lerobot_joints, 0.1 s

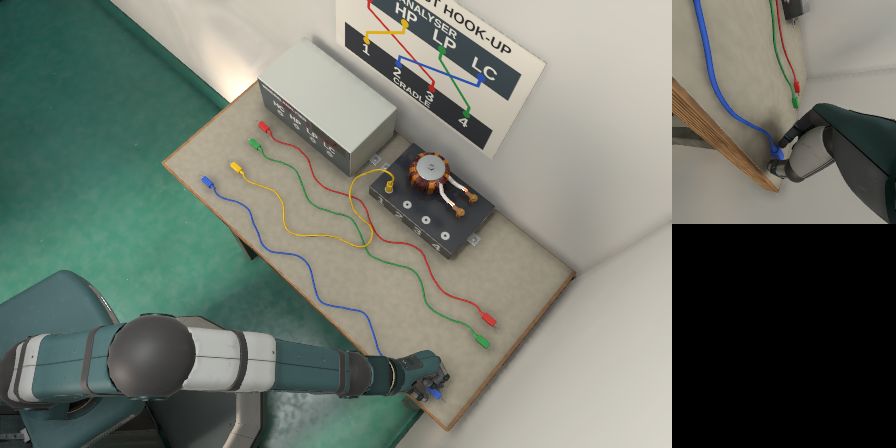R joints 33 43 103 -17 -49, 598 -365 14, 7 -59 -81, 100 7 3, 12, tips 15 28 124, 15 66 125, 6 43 75. Torso joints 555. Camera 427 -319 1087, 18 30 -94, 84 -54 -2
{"j1.pos": 32.9, "j2.pos": 42.9, "j3.pos": 102.9, "j4.pos": -17.1, "j5.pos": -48.9, "grip.pos": 12, "thumb_x.pos": 14.5, "thumb_y.pos": 27.8, "thumb_z.pos": 124.2, "index_x.pos": 15.1, "index_y.pos": 66.1, "index_z.pos": 125.1, "middle_x.pos": 6.3, "middle_y.pos": 43.4, "middle_z.pos": 74.8, "t1.pos": 555.0}

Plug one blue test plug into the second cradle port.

{"j1.pos": 32.8, "j2.pos": 43.1, "j3.pos": 102.8, "j4.pos": -17.3, "j5.pos": -48.9, "grip.pos": 7, "thumb_x.pos": 15.1, "thumb_y.pos": 31.8, "thumb_z.pos": 124.2, "index_x.pos": 15.1, "index_y.pos": 62.1, "index_z.pos": 125.1, "middle_x.pos": 6.2, "middle_y.pos": 43.3, "middle_z.pos": 74.8, "t1.pos": 555.0}
